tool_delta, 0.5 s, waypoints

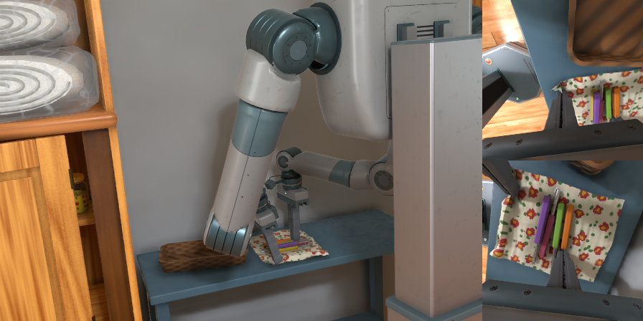R 127 632 1607, 1 100 0, -40 0 92, 2. L 57 635 1445, 25 97 7, -26 0 96, 2. Base. Camera 650, -2 22 97, 100 8 0

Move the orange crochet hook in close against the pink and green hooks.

R502483499500500513498 L501499504500500500502 B500500500
